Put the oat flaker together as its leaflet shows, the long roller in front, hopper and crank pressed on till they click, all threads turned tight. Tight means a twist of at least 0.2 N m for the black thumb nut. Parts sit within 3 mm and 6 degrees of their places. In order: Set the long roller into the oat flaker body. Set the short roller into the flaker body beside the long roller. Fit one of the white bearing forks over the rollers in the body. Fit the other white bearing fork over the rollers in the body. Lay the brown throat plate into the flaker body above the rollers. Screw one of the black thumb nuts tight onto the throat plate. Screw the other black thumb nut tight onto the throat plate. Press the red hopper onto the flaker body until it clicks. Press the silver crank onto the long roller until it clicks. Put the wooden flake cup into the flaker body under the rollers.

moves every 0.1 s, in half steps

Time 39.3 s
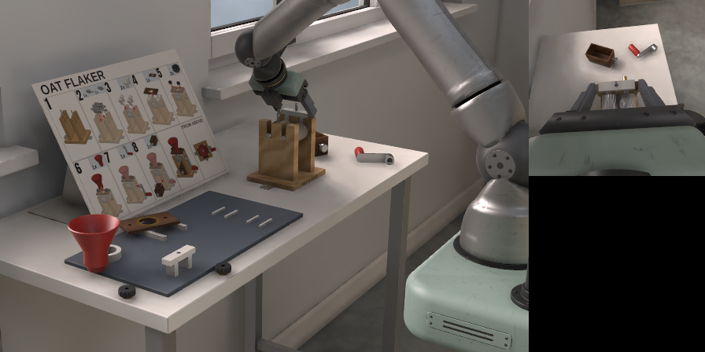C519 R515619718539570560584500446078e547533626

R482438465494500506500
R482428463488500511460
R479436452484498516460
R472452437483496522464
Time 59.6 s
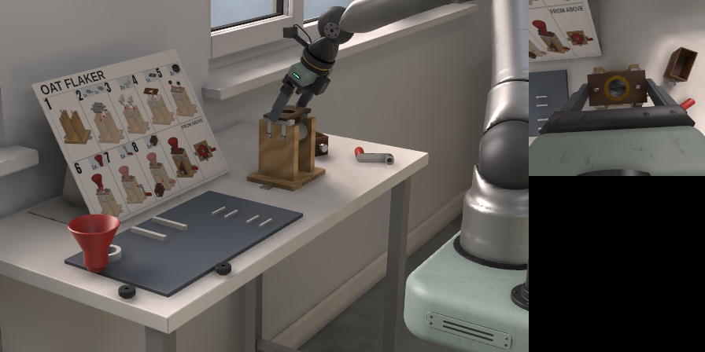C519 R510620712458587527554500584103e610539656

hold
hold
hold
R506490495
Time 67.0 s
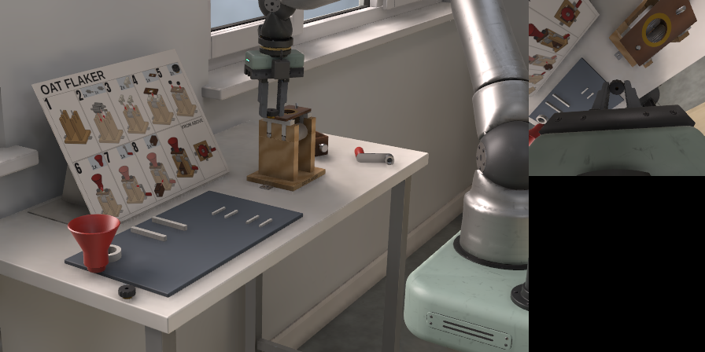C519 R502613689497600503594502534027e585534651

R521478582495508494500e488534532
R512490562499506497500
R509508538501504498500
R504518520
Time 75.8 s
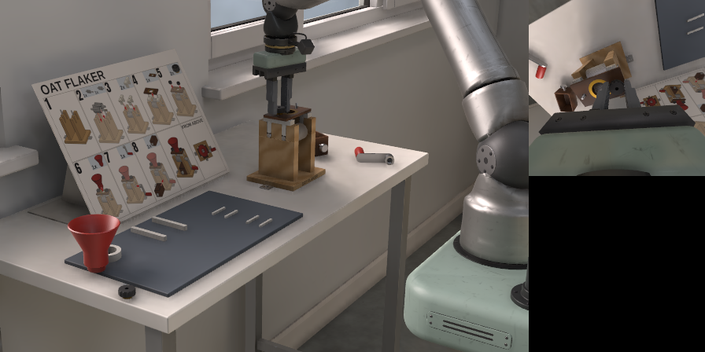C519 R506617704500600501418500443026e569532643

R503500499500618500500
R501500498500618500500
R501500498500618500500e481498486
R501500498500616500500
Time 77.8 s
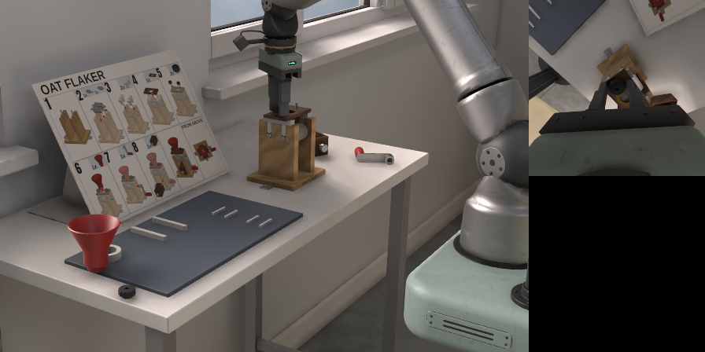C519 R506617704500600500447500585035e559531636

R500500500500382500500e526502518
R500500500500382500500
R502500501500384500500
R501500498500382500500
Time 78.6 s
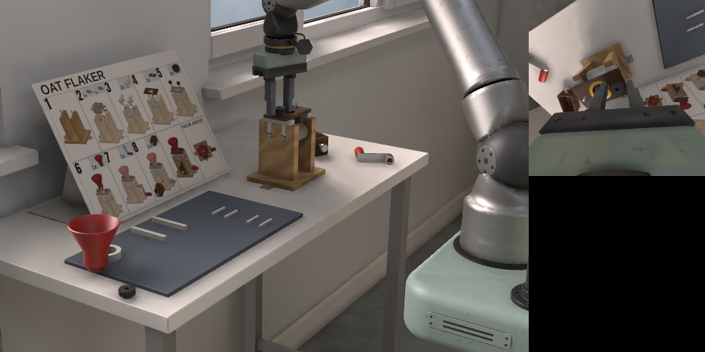C519 R506617704500600500429500429035e569532644

R499500502500382500500
R500500500500382500500
R500500500500382500500
R500502500500384500500
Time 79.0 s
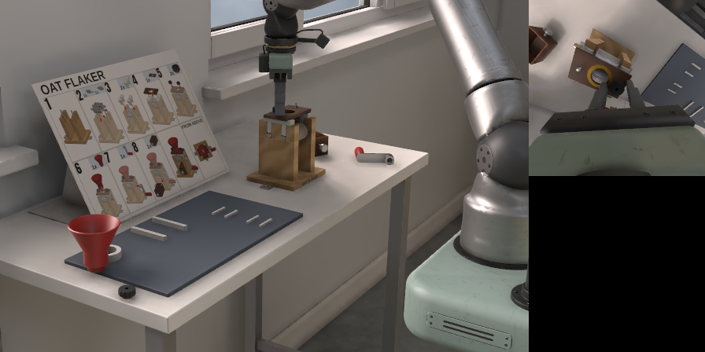C519 R506617704500600500500500400035e574534648

R498502499500384500500e522516524
R500500500500382500500
R502500501500382500500
R500500500500382500500
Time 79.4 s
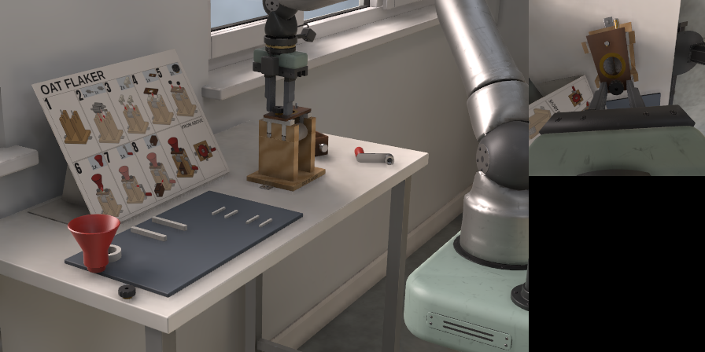C519 R506617704500600500584500446035e578538653

R500500500500382500500
R500500500500384500500e521522527
R500500500500400500485
R499502502500482500500
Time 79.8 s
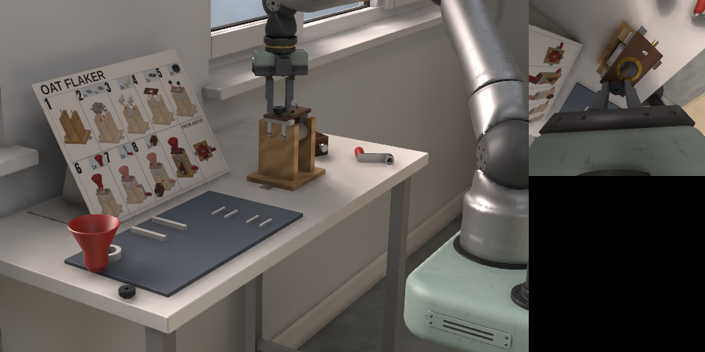C519 R506617704500600500598500518027e582542658

R500500500500570500500
R500500500500610500500
R500500500500618500500
R500500500500618500492e481484479
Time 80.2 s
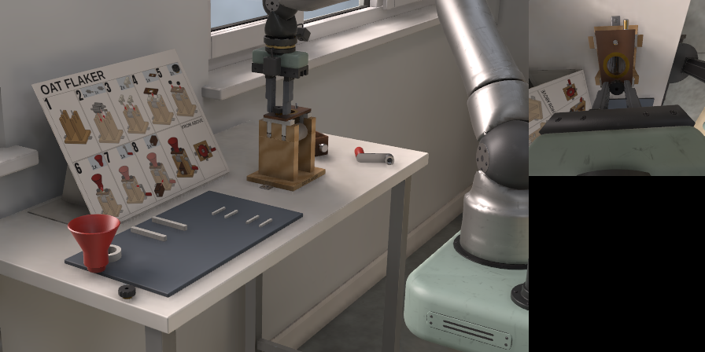C519 R506617704500600500581500441027e579538654

R500500500500618500500
R502500501500618500500
R501500498500618500500
R501500498500618500500
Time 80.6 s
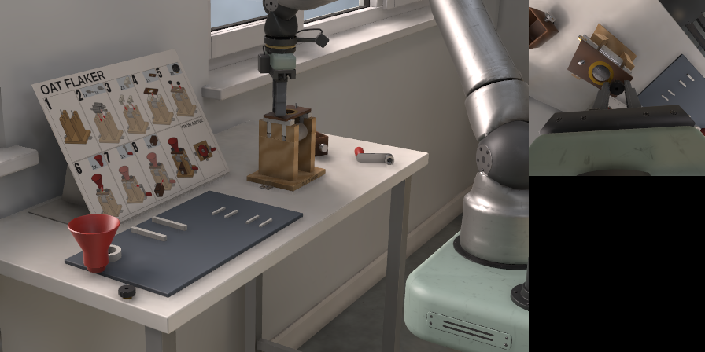C519 R506617704499600500504500400027e574535649

R501500498500618500500
R501500498500618500500e482492484
R501500498498618499500
R501500498498618499500
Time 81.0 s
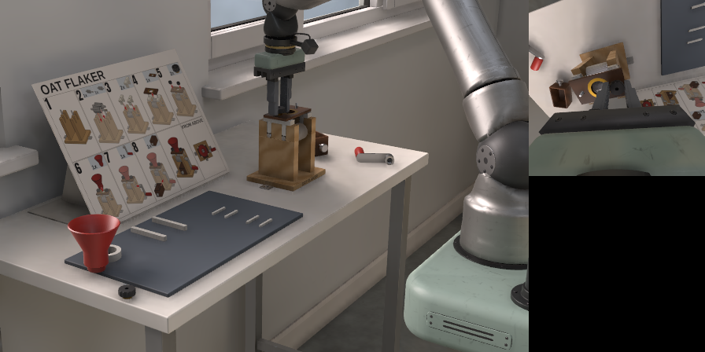C519 R506617704500600500425500434027e570533645

R501500498500618500500
R501500498500618500500
R501500498500616500500
R501500498500616500500
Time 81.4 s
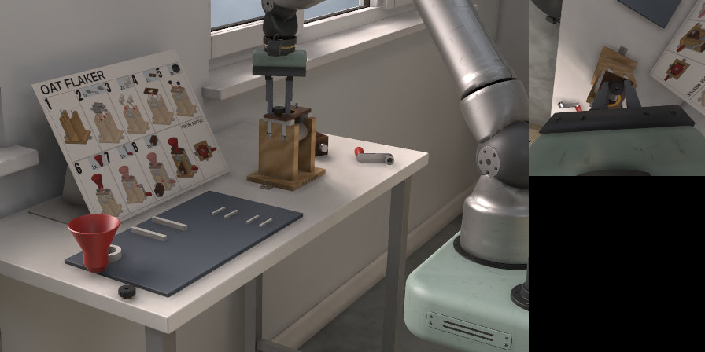C519 R506617704500600501402500518027e565531640

R501500498500618500500e483498486
R500500500500618500500
R500500500500618500500
R500500500500618500500
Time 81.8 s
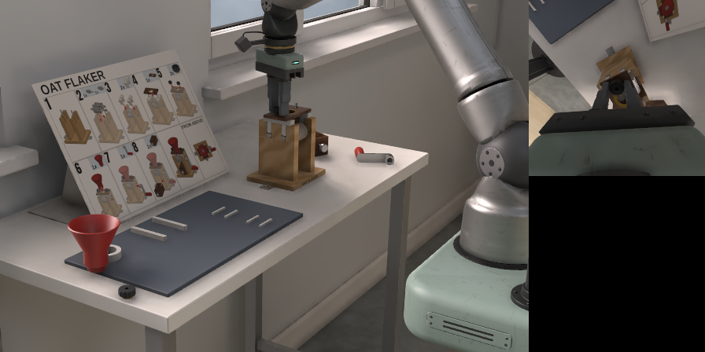C519 R506617704501600500452500588027e560531637

R500500500500618500500
R500500500502618501500
R500500500502608501500
R500500500500568500500
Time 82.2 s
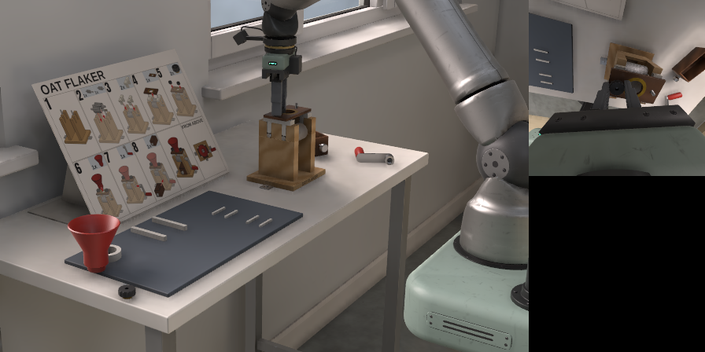C519 R506618704500600500532500595027e555531633

R500500500500524500500
hold
hold
R500500500500450500510e516498509
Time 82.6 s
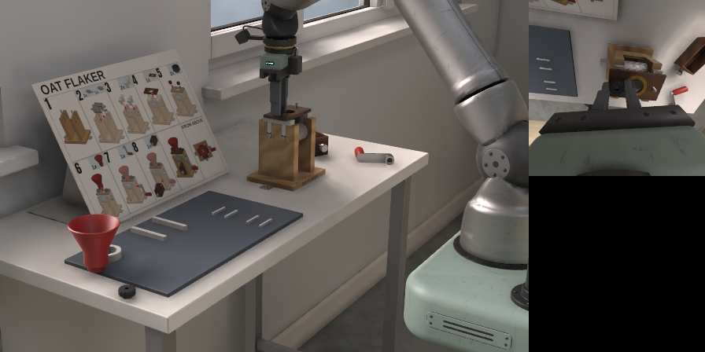C519 R506618704500600500532500595027e555532633

R501500498500400500509
R502500501500384500500
R500500500500382500500
R500500500500382500500
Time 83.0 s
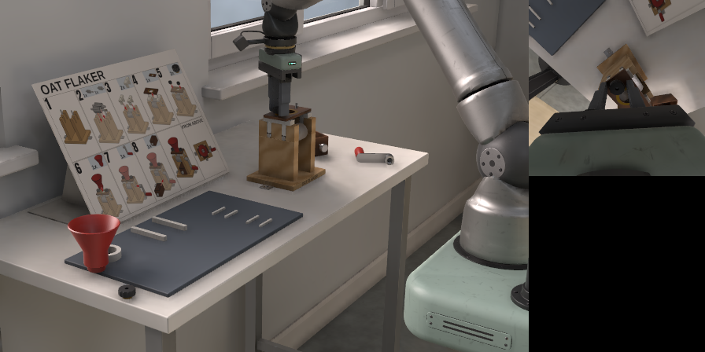C519 R506618704500600500447500585036e559531636

R500500500500382500500
R500500500500382500500e525500520
R500500500500382500500
R502500501500384500500
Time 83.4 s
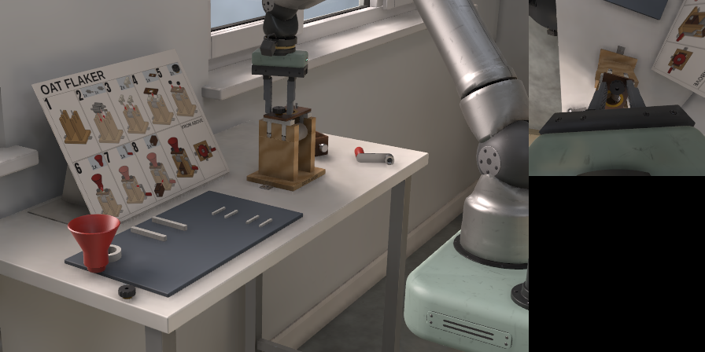C519 R506617704500600500403500522036e564531640

R500500500500382500500
R500500500500382500500
R500500500500382500500
R500500500501384498500e524510522
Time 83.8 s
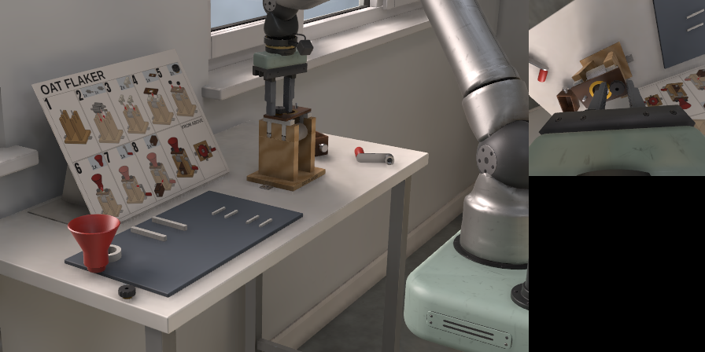C519 R506617704500600501422500438036e569532644

R500500500501384498500
R500500500498382499500
R500500500498382499500
R500502500500382500500
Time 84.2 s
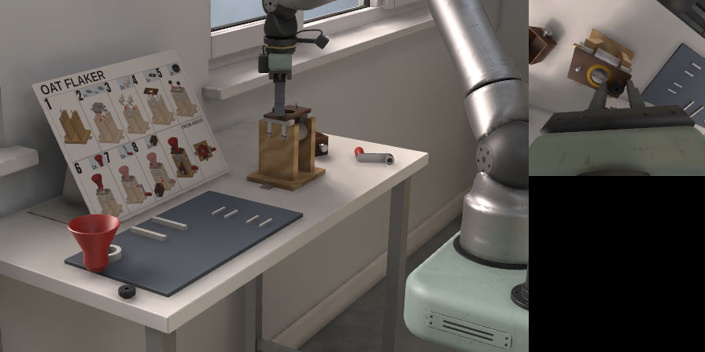C519 R506617704500600500510500401036e574535649

R500500500500382500500
R500500500500382500500e524518524
R499502502500382500500
R500500500500384500500
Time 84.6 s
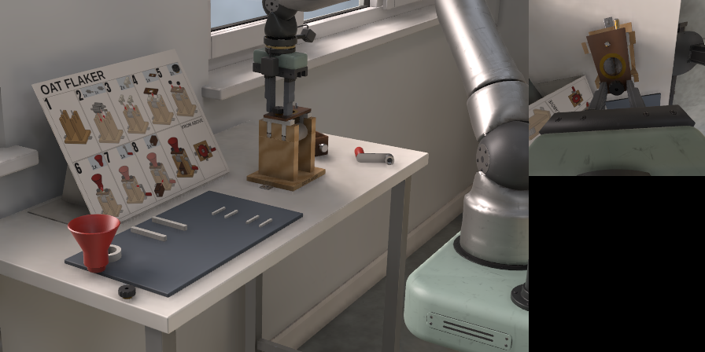C519 R506618704500600500578500437036e578538653

R498500499500382500500
R500500500500382500500
R502500501500400500485
R501500498500482500500e506506508
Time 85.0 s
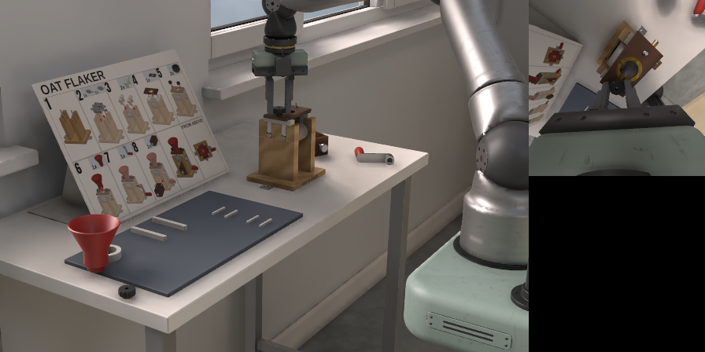C519 R506617704500600500598500518027e582542657

R500502500500570500500
R500502500500610500500
R500502500500618500492
R500502500500618500500
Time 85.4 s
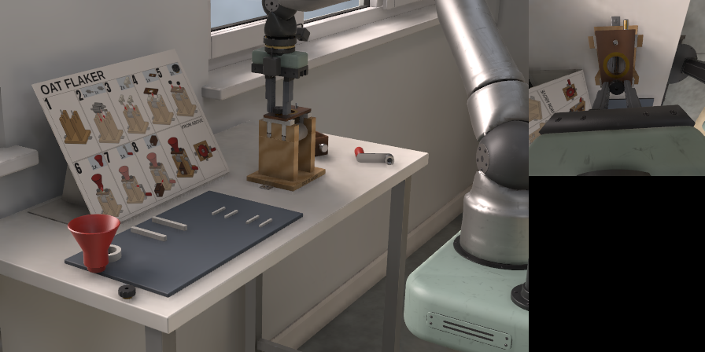C519 R506617704500600500581500441027e579539654

R502502501500618500500
R502502501500618500500e483486480
R502502501500618500500
R503502499500618500500
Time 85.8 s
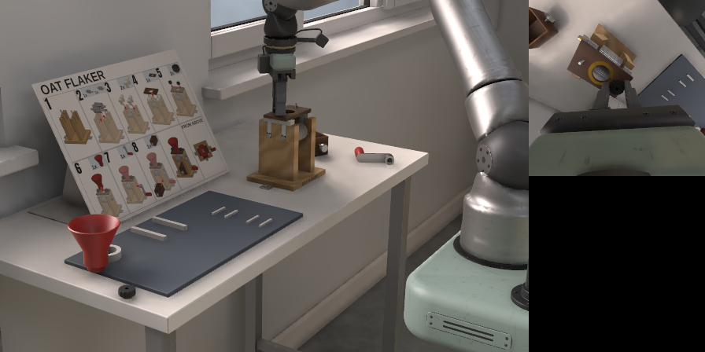C519 R506617704500600500505500400027e574535649

R501502498500618500500
R503502499500618500500
R503502499500618500500e480492483
R503502499500618500500
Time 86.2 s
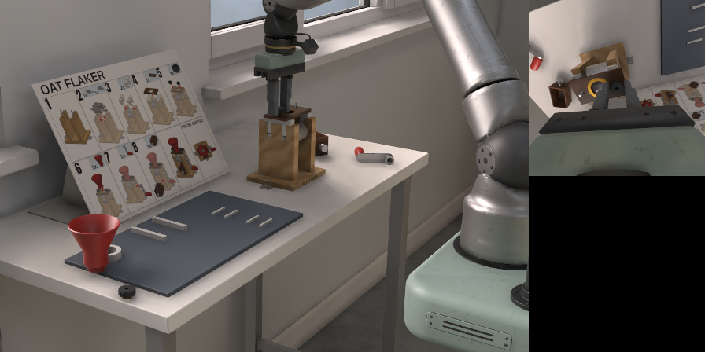C519 R506617704499600500433500426027e570533645

R501502498500618500500
R501502498500618500500
R501502498500618500500
R501502498500618500500
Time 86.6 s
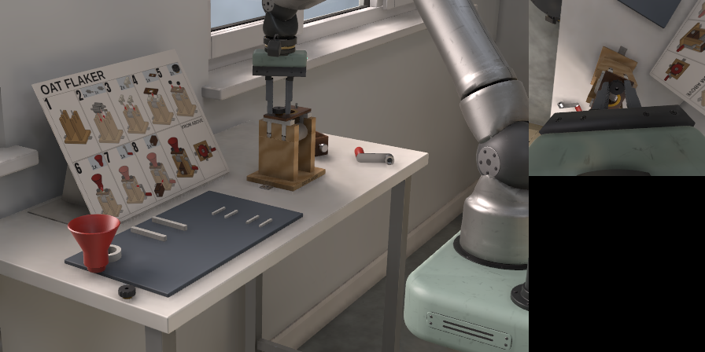C519 R506618704500600501402500518027e565531640

R501502498500618500500e483498488
R501502498500618500500
R501502498500618500500
R500502500500618500500
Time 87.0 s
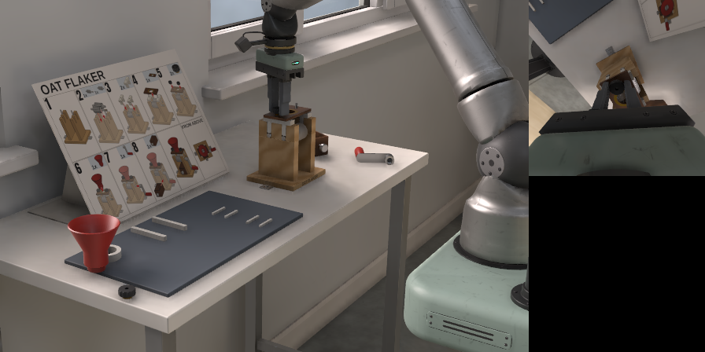C519 R506618704501600500453500588027e560531637

R500502500500618500500
R500500500500616500500
R500500500500608500500
R500500500500568500500
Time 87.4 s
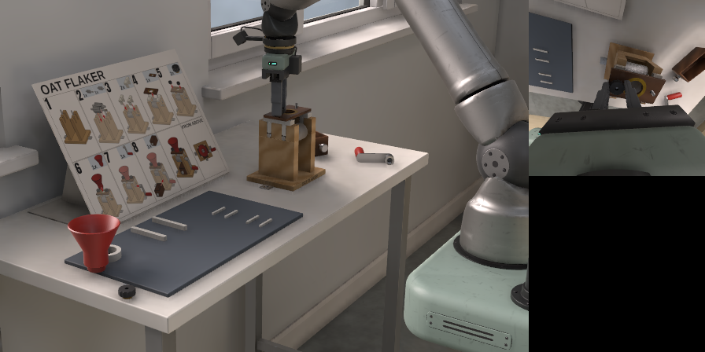C519 R506618704501600500532500595027e555532633

R500500500500524500500
hold
hold
R500500500500450500510
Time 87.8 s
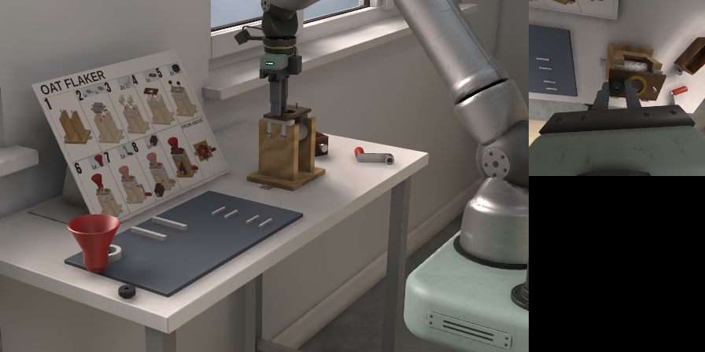C519 R506618704501600500531500595027e555532633

R500500500500400500509e524496516
R501500498500384500500
R500500500500384500500
R500500500500382500500
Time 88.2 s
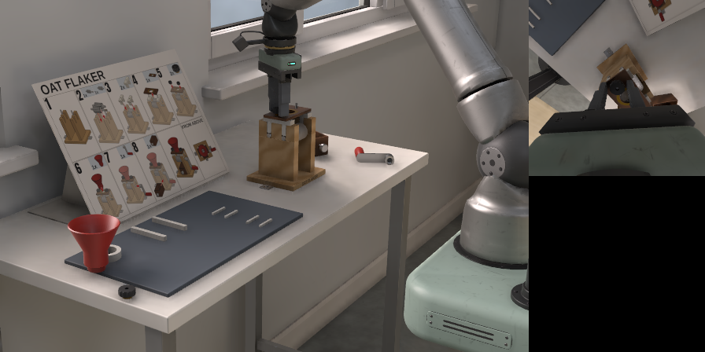C519 R506618704501600501447500585036e559531636

R502500501500382500500
R500500500500382500500
R500500500498382499500e525506520
R500500500498382499500
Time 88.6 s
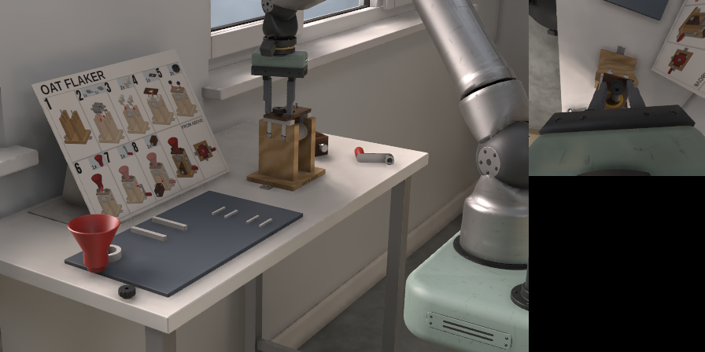C519 R506618703500600500402500522036e564531640

R502500501500384500500
R500500500500384500500
R500502500500382500500
R500502500500382500500e524508524
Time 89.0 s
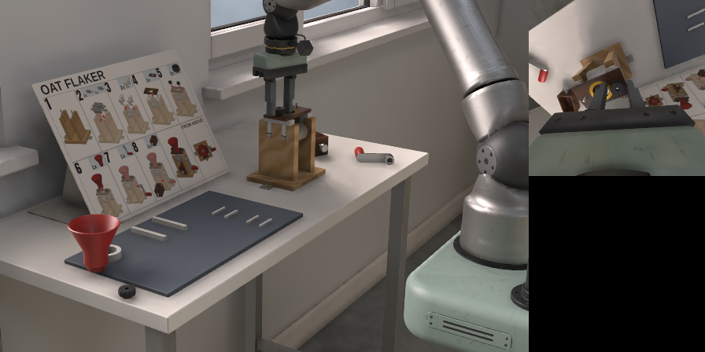C519 R506618704500600501429500430036e569532644

R498500499500382500500
R499500502500382500500
R500500500500382500500
R500500500501382498500
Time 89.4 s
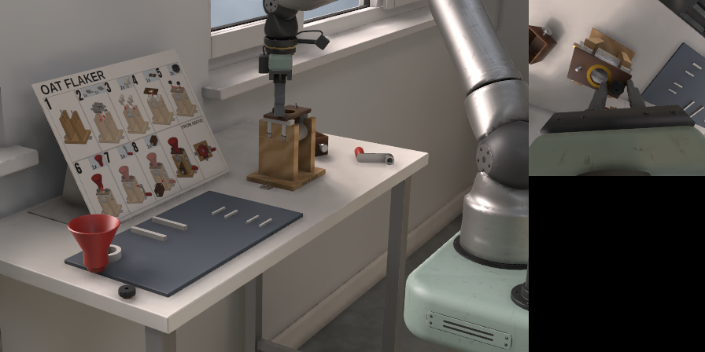C519 R506618704500600500511500401036e574534648

R500500500501382498500e522516524
R500500500500384500500
R502500501498384499500
R500500500500382500500
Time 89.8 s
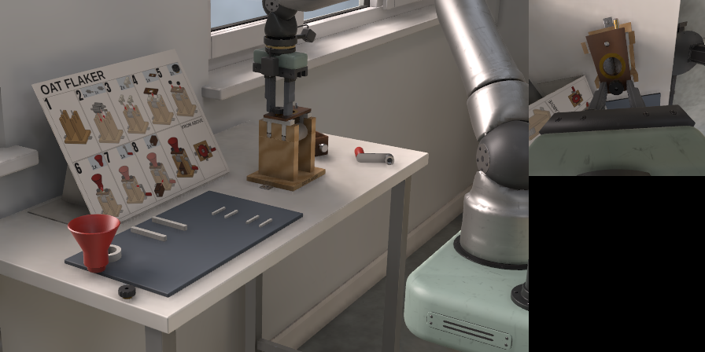C519 R506617704500600500578500437036e578538653

R498502499500382500500
R500500500500382500500
R500500500500400500485e518520522
R500500500500482500500
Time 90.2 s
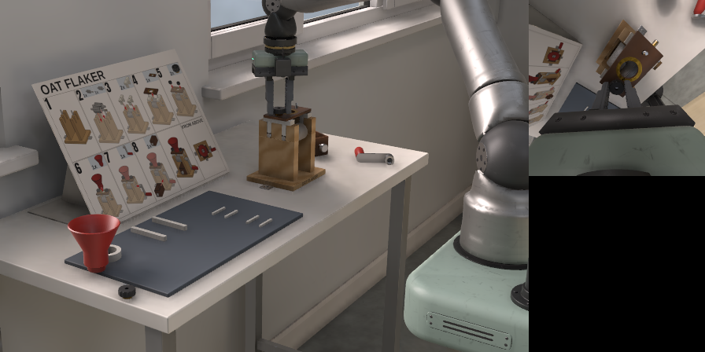C519 R506618704500600500599500516028e582542658

R500502500500570500500
R500502500500612500500
R500502500500618500492
R502502501500618500500e483484480
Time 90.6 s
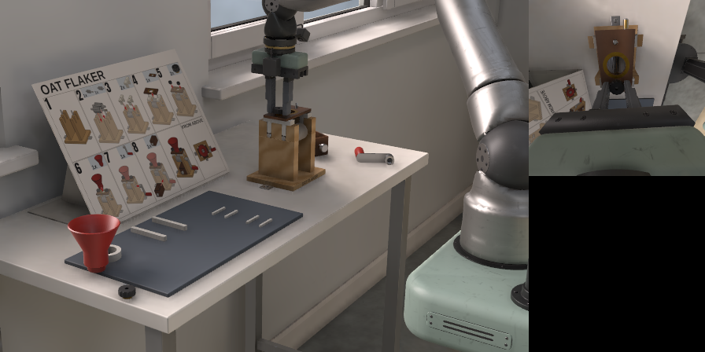C519 R506618704500600500587500450027e579538654

R502502501500618500500
R502502501500618500500
R502502501500618500500
R503502499500618500500
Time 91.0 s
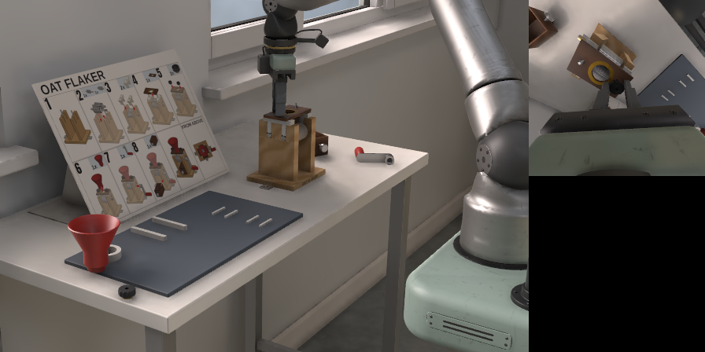C519 R506618704499600500505500400027e574535649

R503502499500618500500
R503500499501618498500e481492481
R503500499501618498500
R503500499500618500500
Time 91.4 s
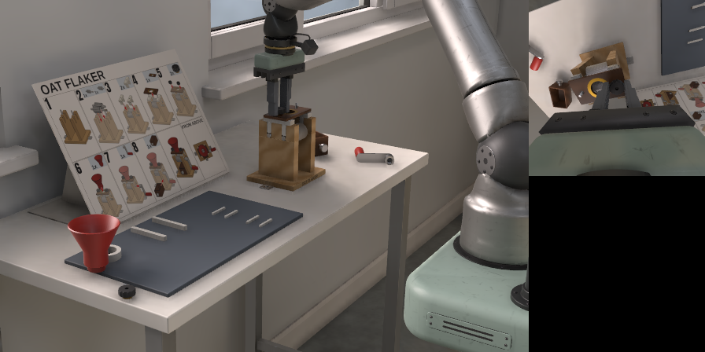C519 R506618704500600500432500426026e570533645

R503500499500618500500
R503500499500618500500
R501500498500618500500
R501500498500618500500
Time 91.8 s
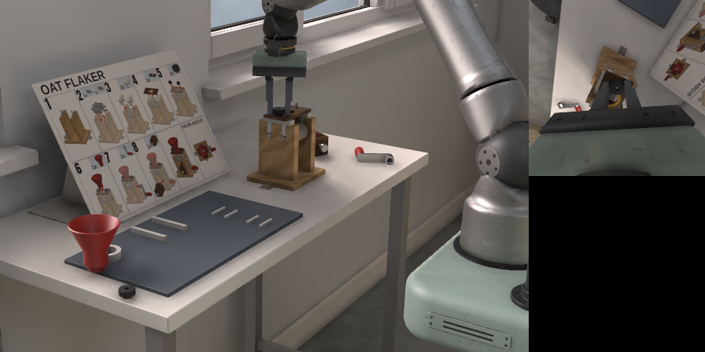C519 R506618704500600501400500507026e565532640

R501500498500618500500e483498488
R501500498500618500500
R501500498500618500500
R501500498500618500500
